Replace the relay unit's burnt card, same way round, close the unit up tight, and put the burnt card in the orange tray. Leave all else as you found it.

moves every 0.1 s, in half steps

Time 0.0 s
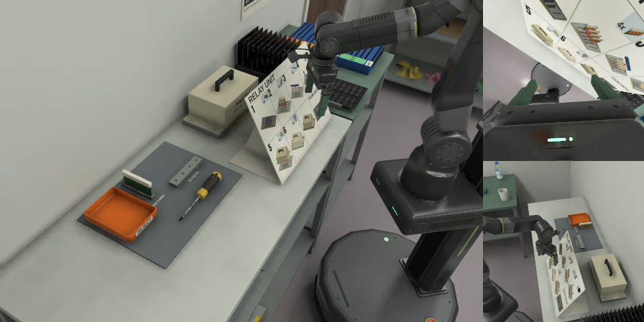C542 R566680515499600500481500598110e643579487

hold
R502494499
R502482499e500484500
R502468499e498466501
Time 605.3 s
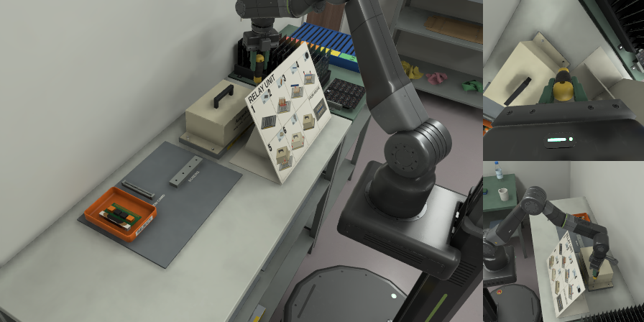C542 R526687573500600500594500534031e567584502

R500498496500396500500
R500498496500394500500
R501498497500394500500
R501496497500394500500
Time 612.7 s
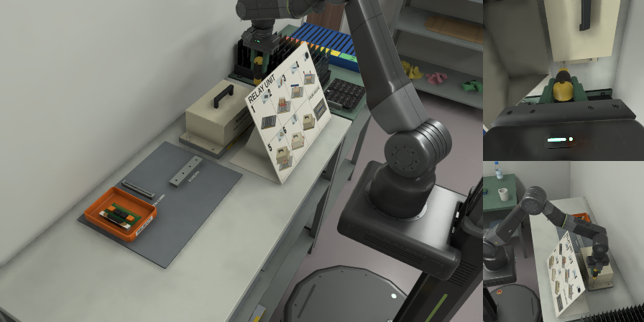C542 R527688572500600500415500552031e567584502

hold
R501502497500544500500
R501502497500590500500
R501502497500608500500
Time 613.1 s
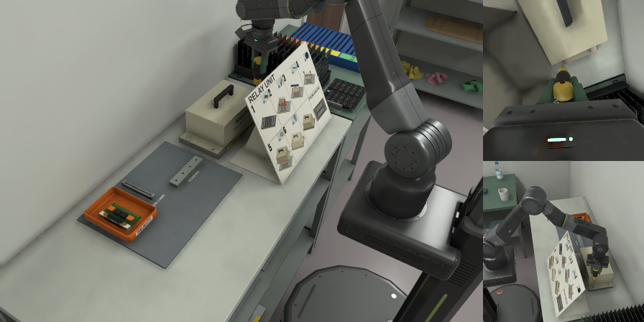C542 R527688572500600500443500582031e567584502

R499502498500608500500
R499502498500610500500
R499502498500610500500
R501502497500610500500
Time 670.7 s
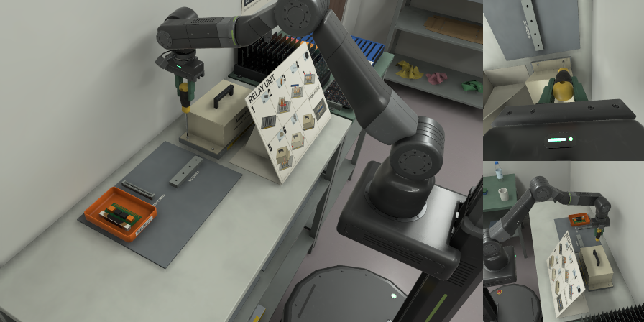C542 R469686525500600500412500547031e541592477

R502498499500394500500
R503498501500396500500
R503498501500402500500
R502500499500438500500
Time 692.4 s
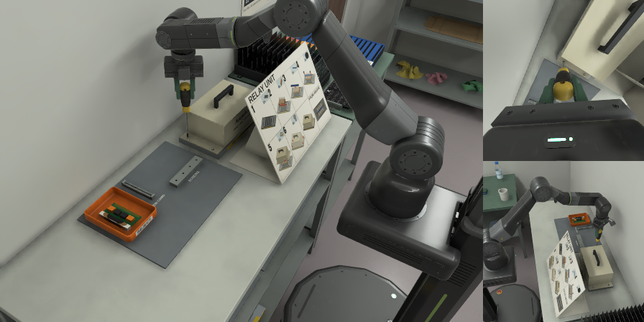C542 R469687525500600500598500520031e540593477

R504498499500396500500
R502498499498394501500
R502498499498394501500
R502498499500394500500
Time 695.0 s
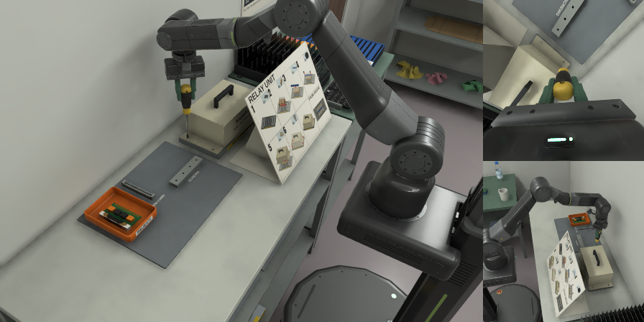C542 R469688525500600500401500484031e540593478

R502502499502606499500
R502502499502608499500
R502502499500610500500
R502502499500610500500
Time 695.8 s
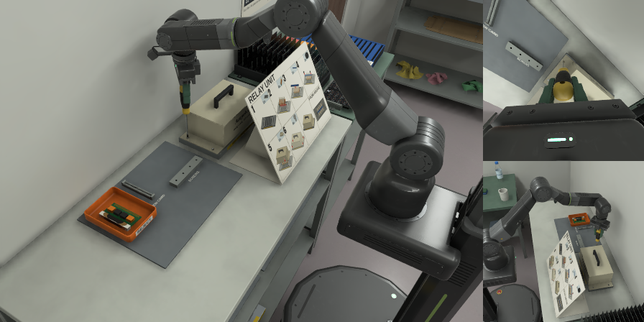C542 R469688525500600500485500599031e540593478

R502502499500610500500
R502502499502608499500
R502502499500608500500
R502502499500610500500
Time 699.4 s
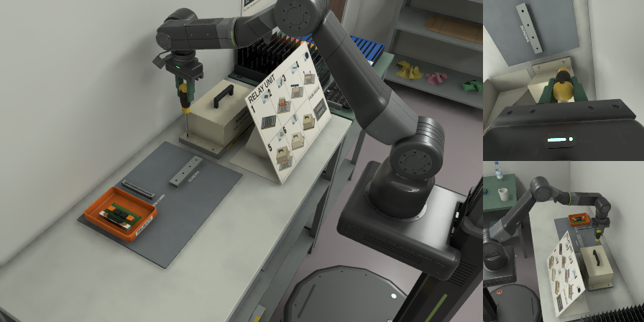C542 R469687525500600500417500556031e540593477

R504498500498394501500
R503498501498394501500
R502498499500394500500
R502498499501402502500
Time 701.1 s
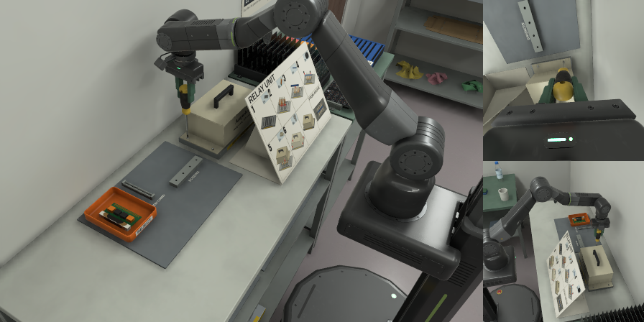C542 R469688525500600500426500567031e540593478

R502502499502608499500
R502502499502608499500
R502502499500610500500
R502502499500610500500
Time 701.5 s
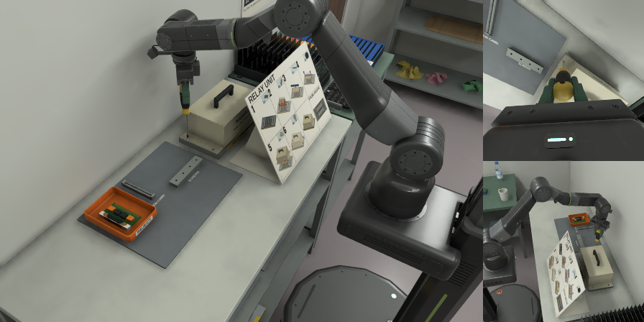C542 R469688525500600500496500600031e540593478

R502502499500608500500
R502502499502608499500
R502502499502610499500
R502502499500610500500
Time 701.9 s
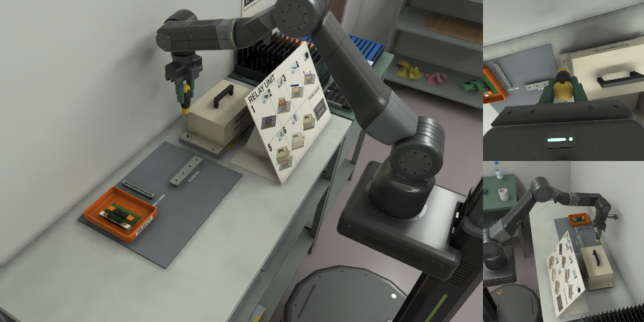C542 R469688525500600500569500573031e540593477

R503502501500610500500
R503502501500610500500
R502502499500608500500
R502502499502608499500
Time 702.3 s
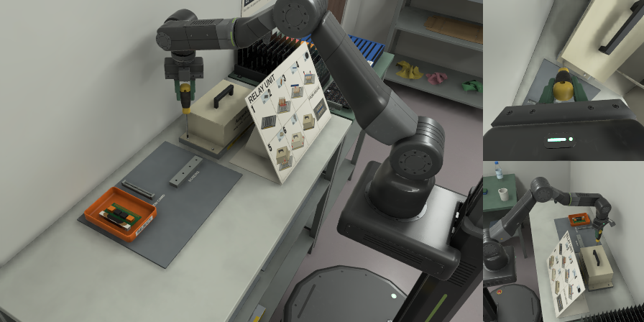C542 R469688525500600500600500501031e540594478

R502502499502600499500
R504496499500558500500
R504492500501504502500
R504490499500452500500
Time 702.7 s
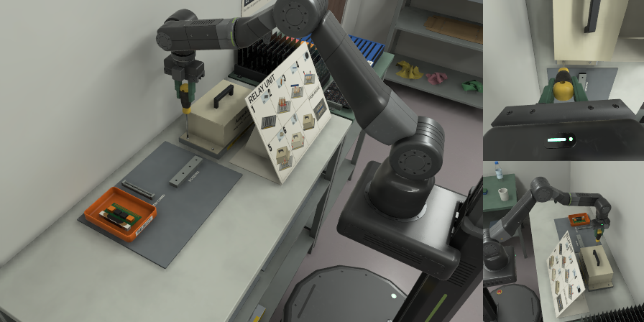C542 R469688525500600500592500461031e540593478

R502492499500414500500
R499498498500398500500
R502500499500396500500
R504498499500396500500
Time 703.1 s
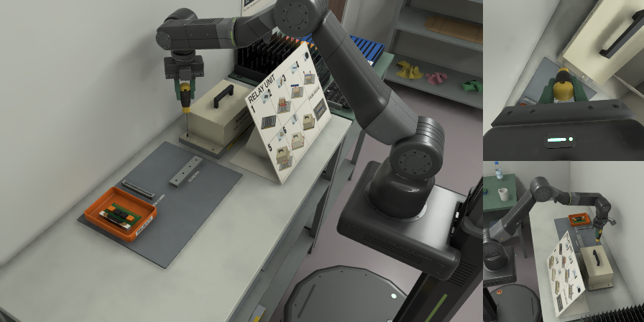C542 R468687525500600500598500520031e540593477

R504498499498394501500
R502498499498394501500
R502498499500402500500
R502500499500438500500
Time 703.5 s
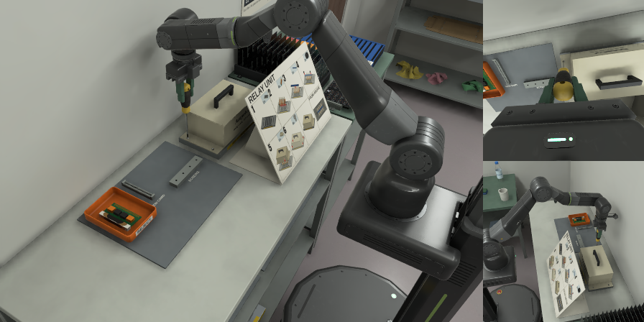C542 R469687525500600500549500587031e540593478

R502504499
R502506499
R502504499
hold
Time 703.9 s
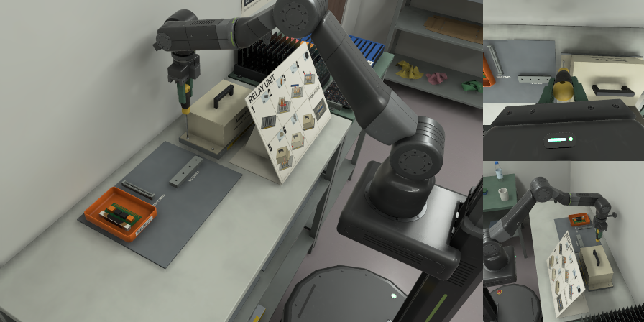C542 R469688525500600500540500592031e540593478

hold
R502502499500538500500
R502502499502578499500
R502502499502596499500
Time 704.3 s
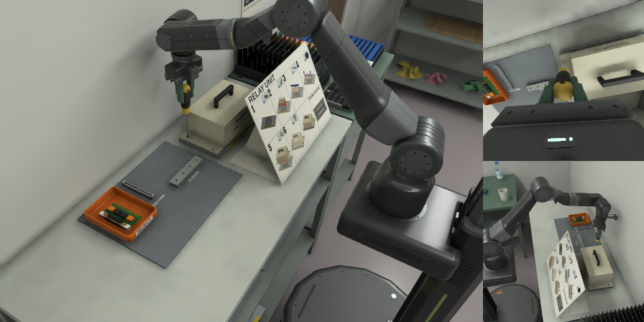C542 R469688525500600500570500572031e540594478

R502502499500598500500
R503502501500596500500
R504502500500596500500
R504502499502598499500
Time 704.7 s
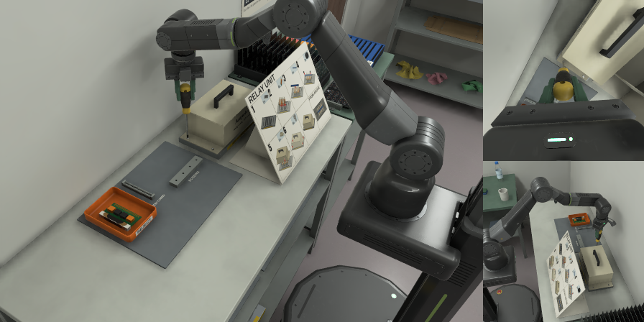C542 R469688525500600499598500518031e540594478

R504502499502598499500
R502502499500598500500
R503502501500598500500
R503502501500600500500
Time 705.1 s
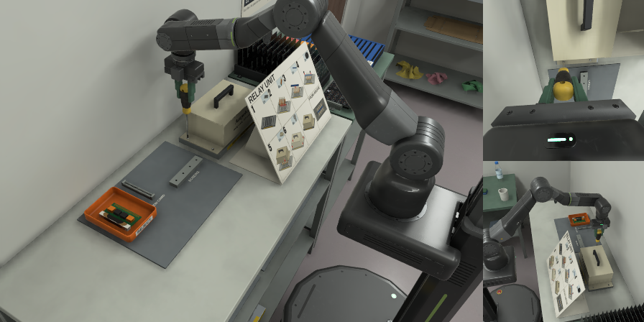C542 R469688525500600500582500443031e540593478

R504502499500594500500
R504502499500562500500
hold
R502502499500510500500
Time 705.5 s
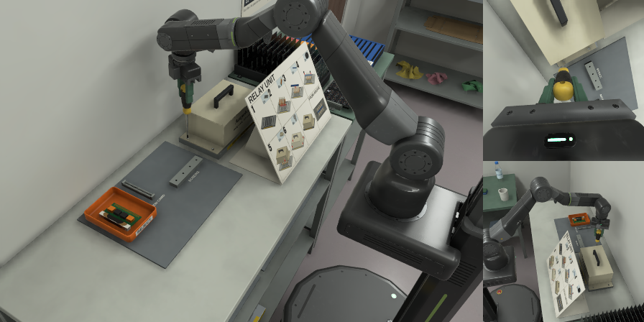C542 R469688525500600500559500419031e540593478

hold
hold
R502502499500496500500
R502502499500488500500
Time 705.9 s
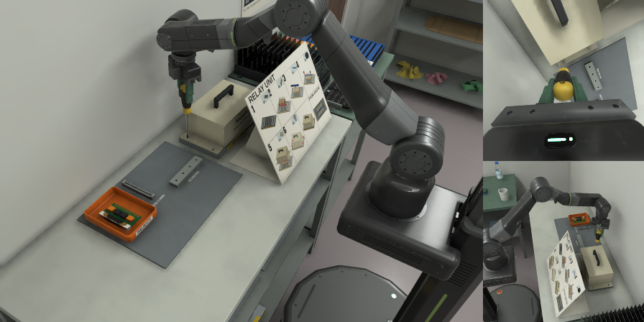C542 R469688525500600500561500421031e540593478

R502494499500490500500
R502484499
R502472499
R502466495500498500500
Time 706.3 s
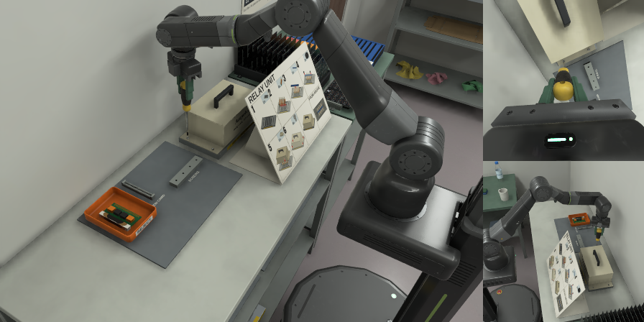C542 R469684525500600500563500423031e541592477

R504476475500496500500
R503490450500494500500
R503498420500490500500
R501502399500488500500
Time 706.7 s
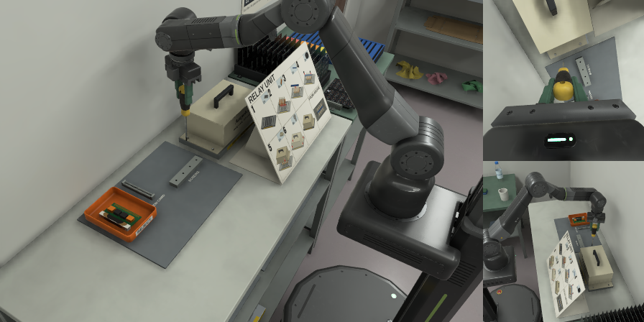C542 R469683512500600500568500427031e543588472

R502502390500488500500
R504502390500488500500
R503502392500488500500
R503502392500486500500
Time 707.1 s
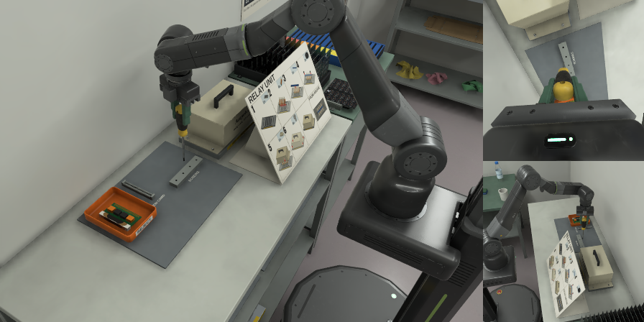C542 R469683489500600501575500433031e545582460

R503504392498486501500
R505504392498488501500
R505502392500488500500
R503502392500488500500
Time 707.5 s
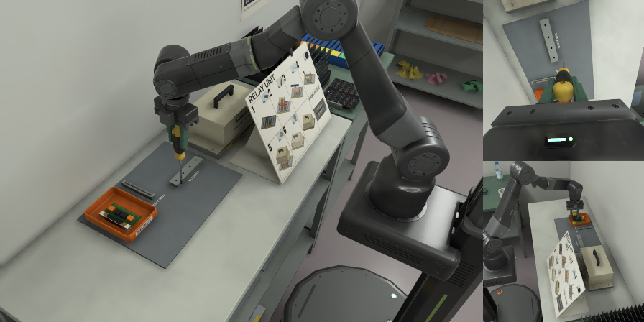C542 R469685465500600501581500441031e547579448

R503502392498486501500
R503504392498486501500
R503504397500488500500
R503508409500490500500
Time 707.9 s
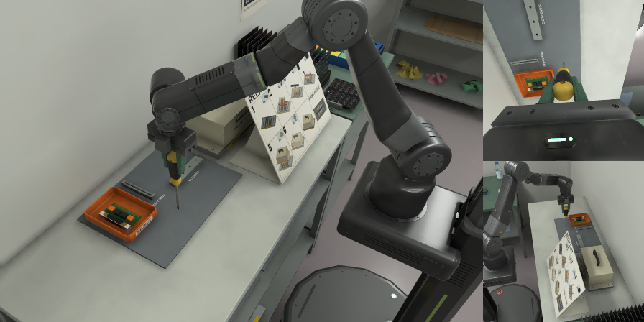C542 R469686442500600501586500449031e548579437

R503520444
R502532478498498501500
R503530497
R504522500
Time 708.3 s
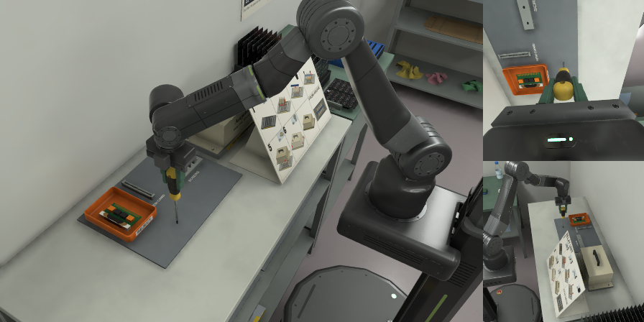C542 R469692437500600500587500450031e546581434

R504510500
hold
R503500501
hold
R504500505500500500506
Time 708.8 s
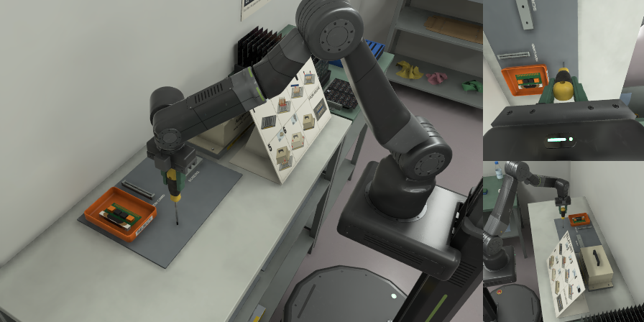C542 R469693437500600500587500450031e546581433

R514502520
R525504540
R536510557
R541518566
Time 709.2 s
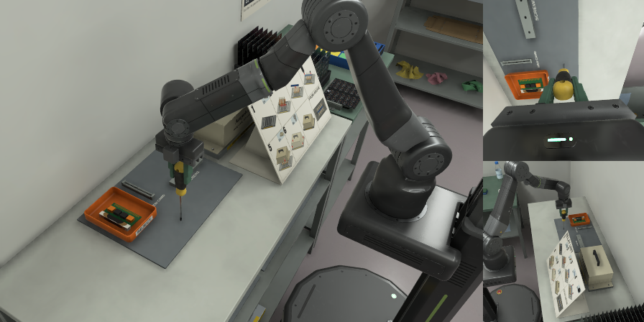C542 R474693445498600497587501450032e548579437

R543530570504500494506
R543540570506500493506
R538550563507500495506
R536558557
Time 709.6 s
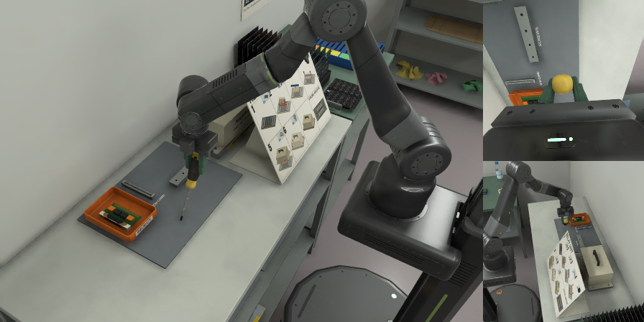C542 R481698458499600499587500450032e549578444

R531564550
R527568545
R525566540
R524564536
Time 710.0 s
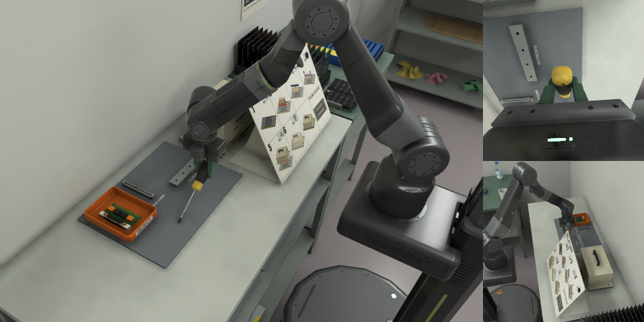C542 R487713468499600499587500450032e544582449

R522566532
R518566525
R513556519
R509544512
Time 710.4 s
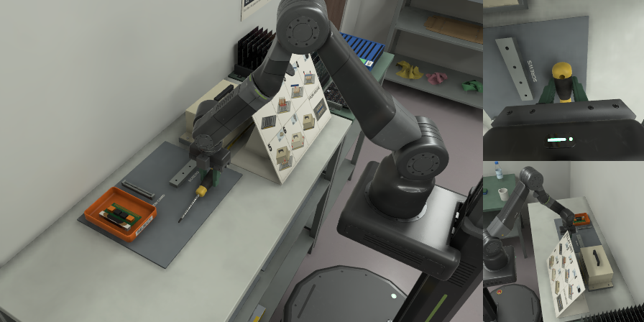C542 R490725473500600499587500450031e537589453

R507536508
R507530506
R504516505
hold
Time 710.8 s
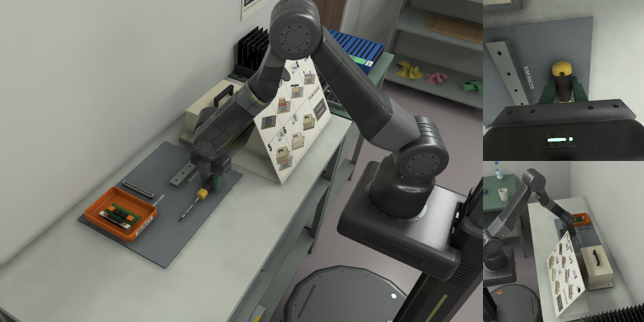C542 R490731474500600500587500450032e534593454

hold
R503504503500500500516
hold
hold
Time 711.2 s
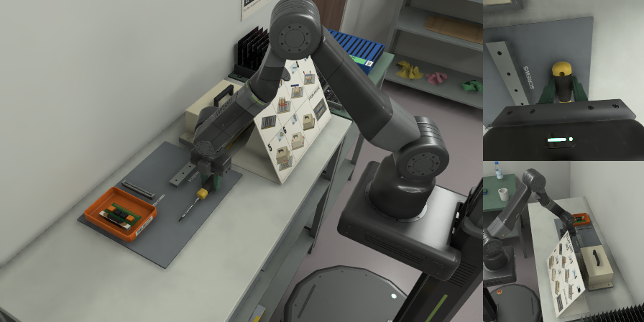C542 R491731474499600499587500450031e534593454

hold
hold
hold
R502496499
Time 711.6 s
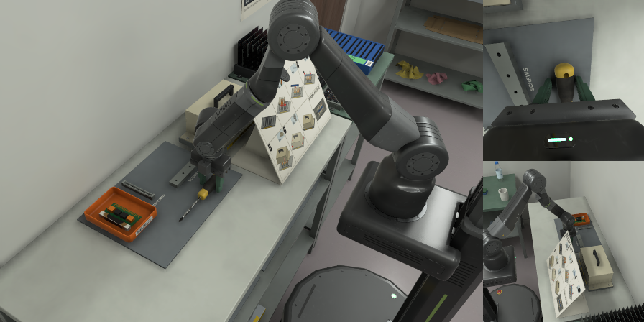C542 R491732474500600500587500450048e533594454

hold
hold
hold
R503476501
R500452504
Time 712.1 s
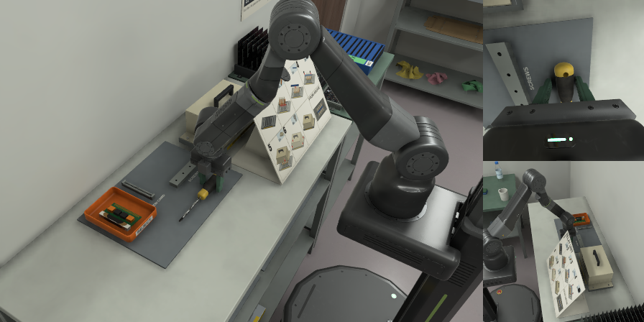C542 R491730474500600500587500450048e535592454

R493432522
R483426540
R474432563
R470442575
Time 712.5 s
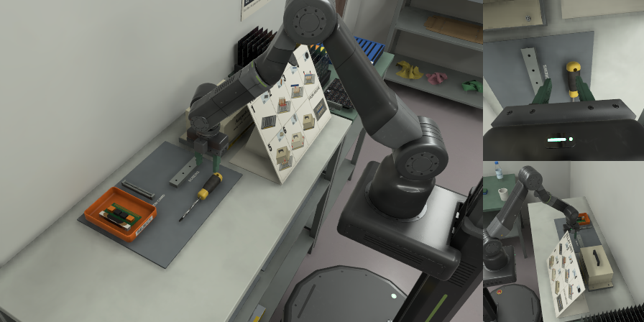C542 R487715482500600500587500450048e541586457

R475448584
R487448586500500500497
R505448588
R519450587500502500500
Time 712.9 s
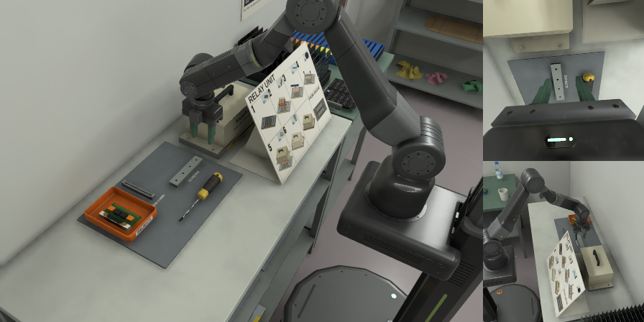C542 R484704501500600500587500450044e544584466

R525450587
R525450587
R527452586
R528458588
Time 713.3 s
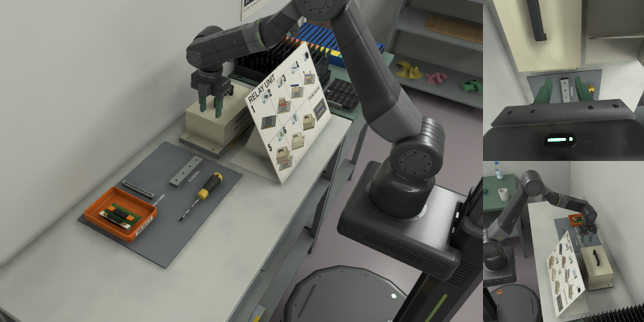C542 R489694519500600499586500450045e550582475

R529466590
R528476592502502499497
R529486590
R526494582
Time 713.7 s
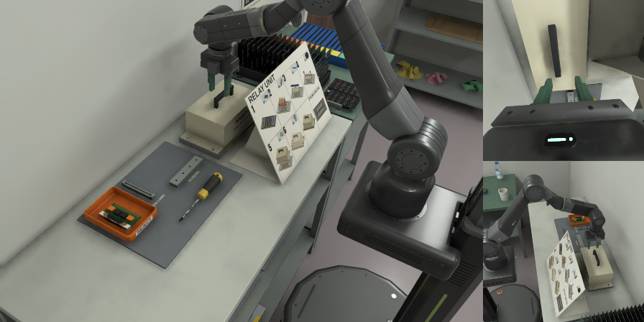C542 R495688539500600500586500449043e553584484

R520496561
R514496538
R506498517
hold
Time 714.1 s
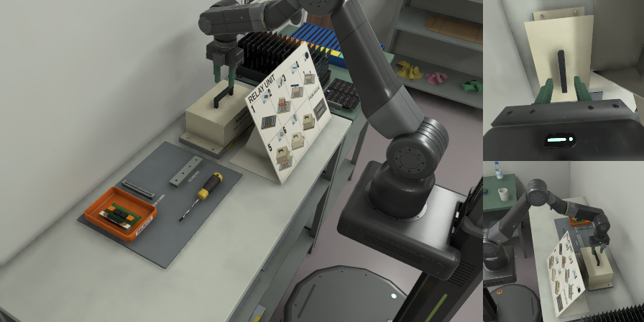C542 R498688549500600500586500449042e554586490

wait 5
R502498499
hold
hold
hold
R502518499
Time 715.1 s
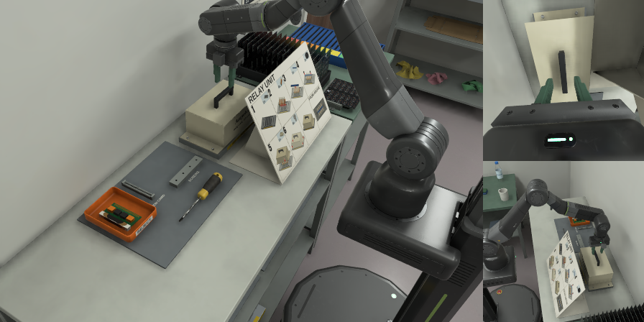C542 R498688549500600500586500449042e554586490

R502540499
R502556499
R502558499
R502548499
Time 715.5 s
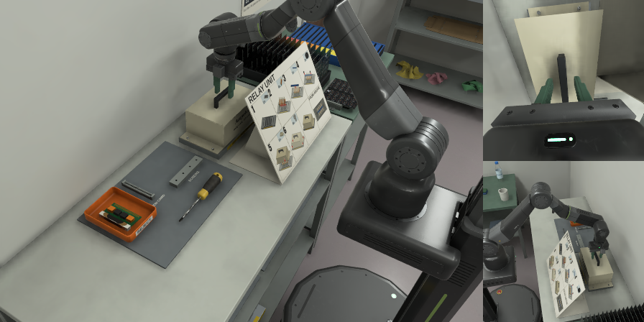C542 R498700549500600500586500449042e551590492

R501534497
R501516497
hold
hold
R502498499500500500460
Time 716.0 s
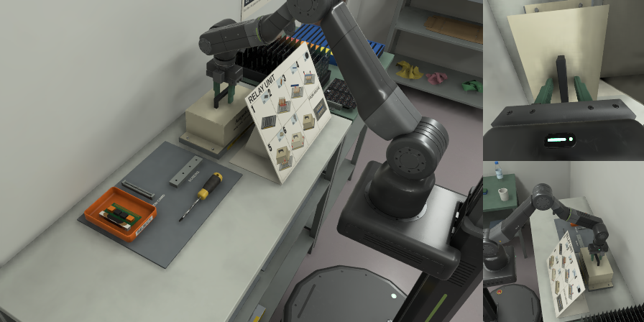C542 R498704549500600500586500449042e549592493

R502498499500500500460
R502498499500500500460
R501498497500500500471
hold
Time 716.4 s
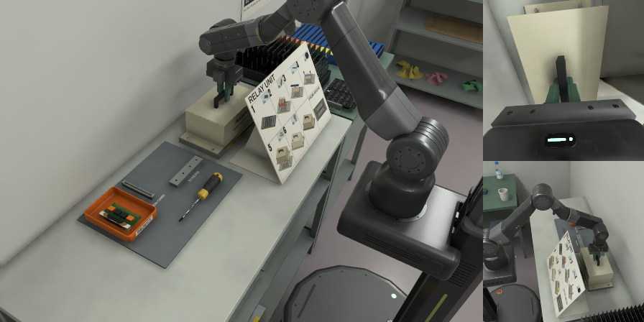C542 R498704549500600500586500449014e549592493

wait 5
R502490499
R501482502
R502478516
R502476535
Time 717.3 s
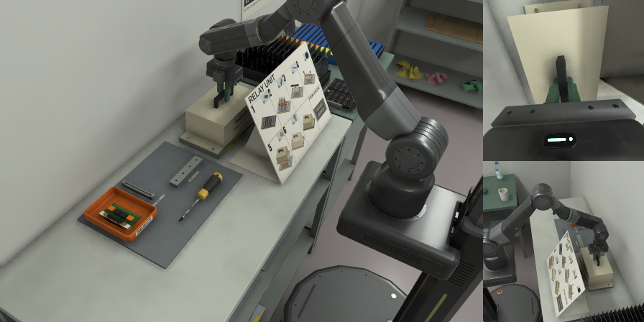C542 R498703549501600500586499449014e549592493

R502476557
R501478566501500502500
R501478568
R503478565
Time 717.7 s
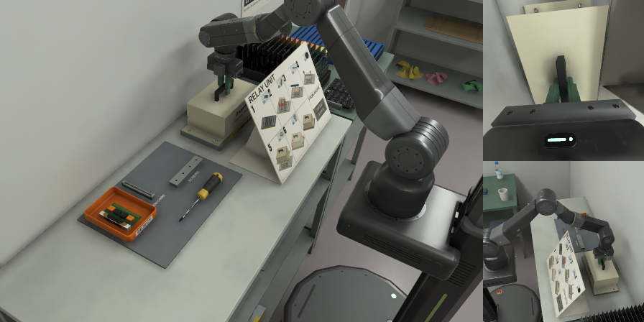C542 R498703559500600500587499450014e549598500

R503478567
R504478564
R503482550
R502486533
